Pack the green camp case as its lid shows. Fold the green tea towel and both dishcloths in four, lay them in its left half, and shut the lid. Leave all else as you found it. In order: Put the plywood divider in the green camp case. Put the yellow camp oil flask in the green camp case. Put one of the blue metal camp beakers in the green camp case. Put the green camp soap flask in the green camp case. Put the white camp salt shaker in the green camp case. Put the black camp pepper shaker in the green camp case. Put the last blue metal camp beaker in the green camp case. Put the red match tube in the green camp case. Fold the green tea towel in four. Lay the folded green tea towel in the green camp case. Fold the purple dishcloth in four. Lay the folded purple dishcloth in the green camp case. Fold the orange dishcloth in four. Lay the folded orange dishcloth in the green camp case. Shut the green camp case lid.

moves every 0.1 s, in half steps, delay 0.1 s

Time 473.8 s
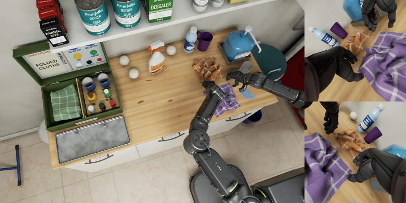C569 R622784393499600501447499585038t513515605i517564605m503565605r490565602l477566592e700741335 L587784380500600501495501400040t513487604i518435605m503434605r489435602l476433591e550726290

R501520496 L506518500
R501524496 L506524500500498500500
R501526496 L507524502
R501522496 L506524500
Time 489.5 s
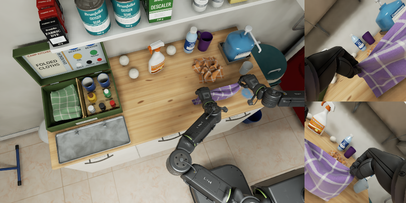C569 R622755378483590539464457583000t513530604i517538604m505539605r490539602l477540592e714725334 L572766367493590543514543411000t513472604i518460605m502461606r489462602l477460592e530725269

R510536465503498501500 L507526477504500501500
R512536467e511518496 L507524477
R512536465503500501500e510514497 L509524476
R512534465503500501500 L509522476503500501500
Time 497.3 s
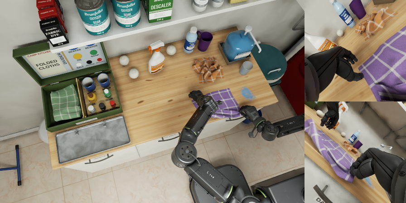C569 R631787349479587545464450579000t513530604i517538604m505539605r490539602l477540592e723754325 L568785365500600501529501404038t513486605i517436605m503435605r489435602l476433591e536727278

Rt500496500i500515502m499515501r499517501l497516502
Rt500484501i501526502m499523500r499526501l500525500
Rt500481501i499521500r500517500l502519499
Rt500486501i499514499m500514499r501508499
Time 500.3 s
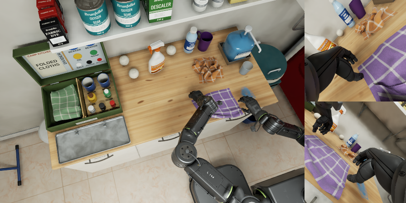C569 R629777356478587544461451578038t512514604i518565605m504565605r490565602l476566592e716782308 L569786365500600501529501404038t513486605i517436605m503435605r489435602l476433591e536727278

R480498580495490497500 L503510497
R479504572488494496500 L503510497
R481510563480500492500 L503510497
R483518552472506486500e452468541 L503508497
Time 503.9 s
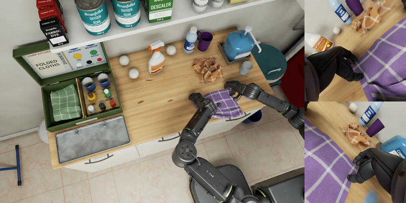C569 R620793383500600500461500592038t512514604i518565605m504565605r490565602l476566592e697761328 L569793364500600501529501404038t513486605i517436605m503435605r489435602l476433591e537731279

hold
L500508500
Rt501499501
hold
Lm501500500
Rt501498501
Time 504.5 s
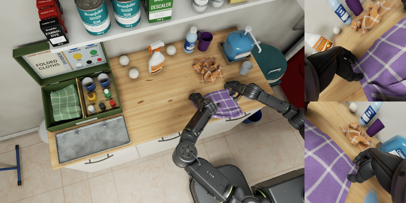C569 R620793383500600500461500592037t512515605i518565605m504565605r490565602l476566592e697761328 L570793364500600501529501404038t513486604i517436605m503436605r489435602l476433591e537731279

hold
Rt500502500i500497500m500497500r500497500l500498500 Lt500497500i500502500m500502500r501503500l500504500
Rt500505500i500495500m500495500r500495500l500495500 Lt500495500i500505500m500504500r501505500l500507500
Ri500495500r500495500 Lr500505500
Rt500505500i500495500m500495500r500494500l501495500 Li500505500m500504500r500505500l500506500
R501506502t500506500i500495500m500495500r500494500l501495500 Lt500495500i500505500m500504500r500505500l500506500
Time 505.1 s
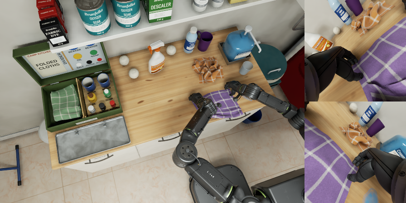C569 R620793382500600500461500592032t512516605i518560605m504561605r490561602l476562592e697761328 L570793364500600500529500404034t512485605i517440605m504439605r490439602l476439591e537731279

Ri500495500m500495500r500494500l500495500 Lt500495500i500505500m500504500r500505500
R501508502t500507499i500495500m500495500r500494500l500495500 Lt500494500i500505500m500504501r500505500l501505500
R500508500t501508499i500495500m500495500r500494500l500495500 Lt501494500i500505500m500504501r500505500l501505500
Ri500495500m500495500r500494500l500495500 Lt501493500i500505500m500504500r500505500
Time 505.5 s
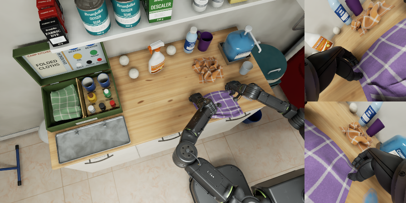C569 R620793382500600500461500592024t512519605i518554605m504555605r490554603l477556592e697761328 L570793364500600500529500404028t512484605i517445605m504443605r490445602l477445591e537731279

R500506500t501506500i500495500m500495500r500494500l500495500 L499506498t501492500i500505500m499505500r500505500l500504500
Rt501505500i500495500m500495500r500494499l500495500 Lt501492500i500505500m499505500r500505500l500504500
Rt501505500i500494500m500495500r500494499l500494500 L498508501t501497499i500506500m500505500r500506500l500504500
R500508500t501507500i500494500m500495500r500494500l500494500 L498508501i500506500m500505500r500506500l500504500
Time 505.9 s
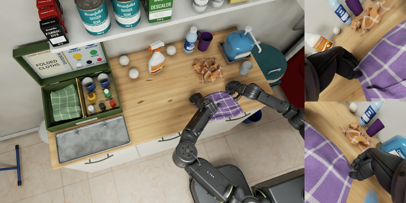C569 R620793382500600500461500592013t512523605i518549606m504549605r489546602l477550592e697761328 L570793364500600500529500404017t512479605i517451606m503449605r490451602l477451591e537731279

Ri500494500m500495500r500495500l500494500 Li500506500m500505500r500506500l500504500
Ri500494499m500494500r500495500l500494500 Li500506499m500505500r500506500l500504500
Rt501502499i500494498m500494499 Lt500499500i500506498m500505500r500505500l500505500
R502506499t501506499i500496499m500499499 Lm500506499l500505500
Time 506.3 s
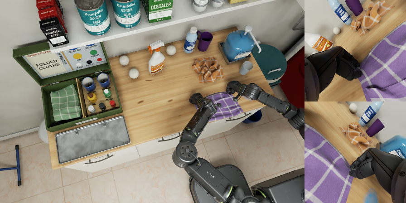C569 R620793382500600500461500592005t512526605i518543606m504543606r489540602l476543592e697761328 L570793364500600501529500404011t512480604i518457606m503455606r489458603l477456591e537731279

Rt501511497i499495498m500499498 Lm500506500
R502506499t502516496i499494498m500498499 L500508500t500493499i499500500m500501499
R501508502m500497499 L499508498t501488498i500502499m501500499
Lt501485497i500504498m501501498
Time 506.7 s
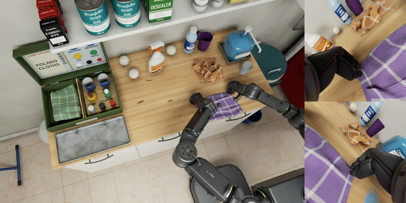C569 R620793382500600500461500592000t512528605i518540605m504542605r489538602l476540592e697761328 L570793364500600501529500404007t512480604i517461604m503461605r490461603l477460592e537731279

Rt502514496i499493497
R500506500
hold
R500508500m500496498
hold
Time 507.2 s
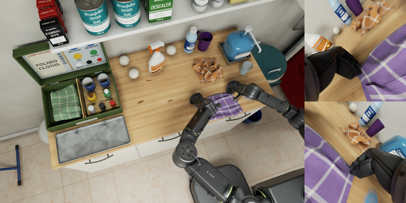C569 R620793382500600500461500592000t512529605i519541605m504541606r489538602l476540592e697761328 L570793364500600501529501404003t513475604i518461604m504459605r490461603l477461591e537731279

hold
hold
R502506499
hold
hold
R500508500
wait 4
R502500499503500501500t503520492i497489495m501495497 L498500501503500501500t501484495i498508497m500505498
R502490499504500501500t504529487i497485493m501492496e510488505 L497492499t502475490i498512494m500507496
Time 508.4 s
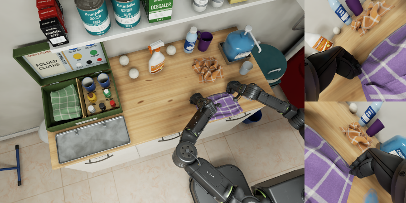C569 R620793382500600500461500592000t512530605i519541605m503541605r489538602l476540592e697761328 L570793364500600501529501404002t513475604i518461604m504459605r490461603l477461591e537731279

R501478497507498502500e516478510 L497480499505502503500i498513494
R503466495508498504500e520464515 L499470496508504504500t503475489i499514493m501507496
R502460493508496504500i497485493e520462515 L501460496509504503500m501508497
R504460492508496504500t505527487m500491495e516470511 L499460496509504503500t503474489i498515492m500509496
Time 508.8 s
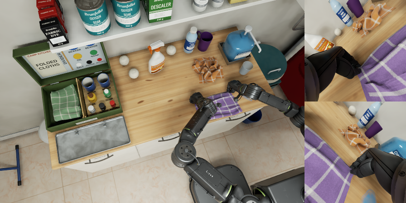C569 R620790383499600503460496591000t511532604i518540605m504542606r489538602l476540592e699758329 L569790365499600503528503404000t513473604i518460605m504459605r490461603l477461591e536730278

R503464495508496504500e511480507 L499464498509504501500
R501468496507498502500 L499470498507504502500
R501476497505498503500t505528487 L499476498
R501482496e504486505 L499482498503502501500
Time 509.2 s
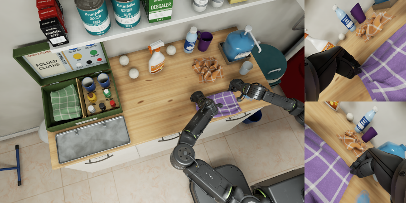C569 R620784382497600508458491590000t511532604i518540605m502541605r489538602l476540592e702753331 L569784365498600509526509404000t513472604i518460605m507460606r490461603l477461591e534728276

hold
L501494497
hold
hold
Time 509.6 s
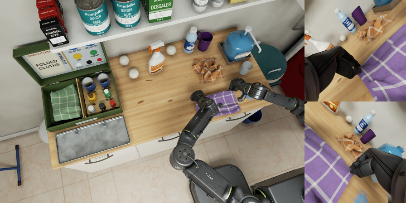C569 R620781382496599509458490590000t511532605i518540605m502541605r489538602l476540592e703751332 L569782365497599510525510404000t513472604i518460605m507460606r490461603l477461591e534727275

hold
R503486495504500501500 L503486495504500501500
R505470490508500504500e512482504 L503472491507502502500
R506452485510498505500e521466508 L504454486511504503500
R506444481511498507500e527452510 L505444482513506502500
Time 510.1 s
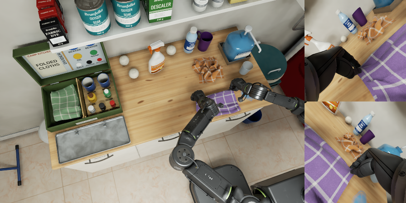C569 R620780382495599511458488590000t511532605i518540605m502541605r489538602l476540592e704751332 L569780364497599512524512404000t513472604i518460605m507460606r490461603l477461591e533726274

R508438479513498506500e524452509 L505436482516506503500
R508436479513498506500e521460506 L505436482514506504500
R508436480513498506500e518462505 L505436482514506504500
R508438480513498506500e518454505 L505438482513508502500
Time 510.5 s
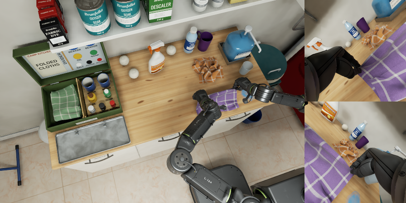C569 R621769379491598518457480588000t511532605i518540605m502541605r489538602l476540592e709743333 L569769362496598520521521404000t514472604i518460605m507460606r490461603l477461591e530723270

R508438479513498506500e522448503 L506436479515508501500
R507438477513498506500e520446502 L506436479515506501500
R509438476510498505500e517446501 L507438477513504502500
R508438474510498505500e518444498 L506440475511504503500e496490487
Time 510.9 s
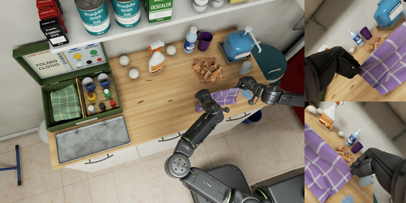C569 R622758375487596526457471586000t511532605i518540605m502541605r489538602l476540592e713734334 L570758359495596529516529406000t514472604i518460605m507459606r490461603l477461591e527719265

R510438473508500504500e516442497 L508440474509504501500e491480478
R510440472508500504500e513440496 L508440472509502501500
R511440469508500504500e515442493 L510440472509502501500
R511440469508500504500e516440491 L511440469509502501500
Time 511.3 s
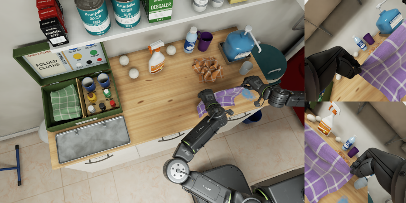C569 R623748371484594531458465584000t510532605i518540605m502541605r489538602l476540592e716724333 L571748355495593535514536408000t514472604i518460605m507459606r490461603l477461591e526716261

R511440469508500504500e513444489 L509440470509502501500
R511442469508500504500e515442487 L510442472509502501500
R510446472508500504500e512444486 L508446472507502502500
R508452474508500504500e510446484 L509452476507502502500
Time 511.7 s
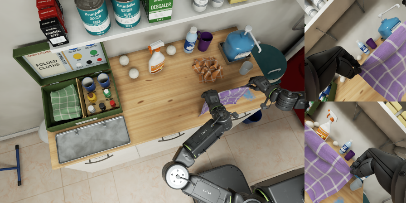C569 R625737366482592536459460582000t510532605i518540605m502541605r489538602l476540592e719714331 L573737350495591540513541410000t514472604i518460605m507459606r490461603l477461591e525713257

R506462479e508456487 L506462481
R506472485503500501500e505470490 L506472485504502501500
R504482492e502480493
L501492496
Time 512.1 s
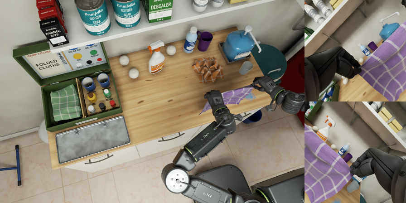C569 R626730363480590539459456580000t510532605i518540605m502541605r489538602l476540592e720705329 L574730347494590544511544411000t514472604i518460605m507459606r490461603l477461591e524710255

hold
L501498497
hold
hold
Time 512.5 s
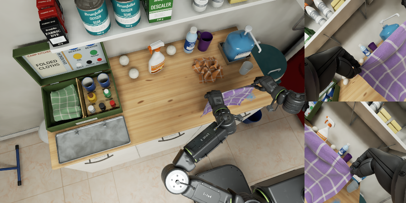C569 R626729363480590539459456580000t510532605i518540605m502541605r489538602l476540592e721704328 L574729346495590544511544411000t514472604i518460605m507459606r490461603l477461591e524710254

hold
R501500497
hold
hold
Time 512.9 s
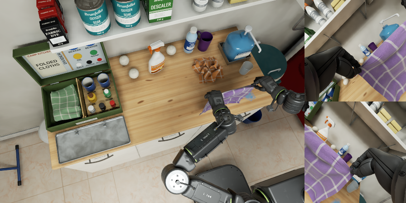C569 R626729363480590539459456580000t510532605i518540605m502541605r489538602l476540592e721704328 L574729346494590544511544411000t514472604i518460605m507459606r490461603l477461591e524710254

hold
hold
hold
hold
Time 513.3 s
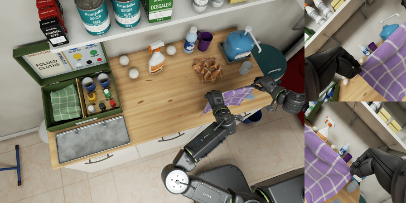C569 R626729363480590539459456580000t510532605i518540605m502541605r489538602l476540592e721704328 L574729346494590544511544411000t514472604i518460605m507459606r490461603l477461591e524710254

hold
hold
L503500497
R503506491503498501500 L506504492
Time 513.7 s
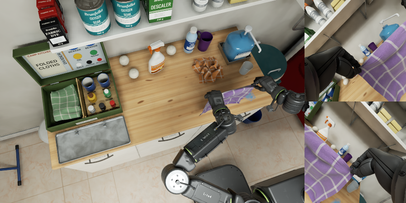C569 R626729363480590539459456580000t510532605i518540605m502541605r489538602l476540592e721704328 L574729346494590544511544411000t514472604i518460605m507459606r490461603l477461591e524710254

R505514484e507494496 L506512485500502500500
R509522476501496502500e512492492 L507522477500504500500
R510528472500496500500e513496494 L508530472
R508536479497496499500e506508500 L508536479497504499500
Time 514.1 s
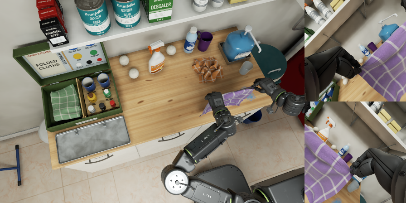C569 R627731361479589540459455579000t510532605i518540605m502541605r489538602l476540592e722703328 L575731345495590544510544411000t514472604i518460605m507459606r490461603l477461591e523711253

R503540491 L503538491496502499500
R497544505495502497500 L500542506494498500500
R495542516495504497500 L497542516494496500500
R493540523495504497500 L495540523496496499500
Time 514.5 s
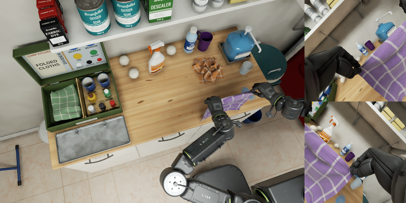C569 R627738358479590538457457579000t510532605i518540605m502541605r489538602l476540592e722705328 L575738342496590542509543410000t514472604i518460605m507459606r490461603l477461591e522714252

R494538525497504499500 L494536525496496499500
R492534528497504499500 L492534528496496499500
R490532528497504499500 L491532530496496499500
R491530530497504499500 L490532533498496501500
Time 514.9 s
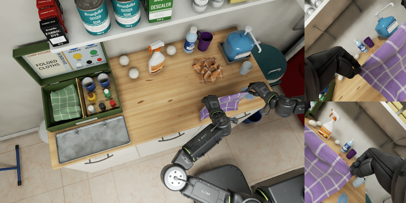C569 R626745363482591536459460582000t510532605i518540605m502541605r489538602l476540592e720709330 L574745347495592539512540409000t514472604i518460605m507459606r490461603l477461591e524716256

R492532532497504499500e482510508 L490532533498496501500
R492532532497504499500 L492532532497496499500
R492532532497504499500 L492530532497496499500
R489530531496504499500 L492530532497496499500
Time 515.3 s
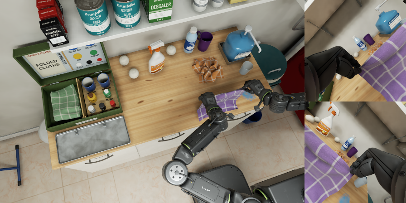C569 R624751369484592535460462583000t510532605i518540605m502541605r489538602l476540592e716711332 L572751353494593537514538408000t514472604i518460605m507459606r490461603l477461591e525719260

R492532532496504499500 L492532532496496501500e513504525
R492530532497504499500 L492532532496496501500
R492532532497504499500 L491530530498496501500
R491532530 L491530530497496499500
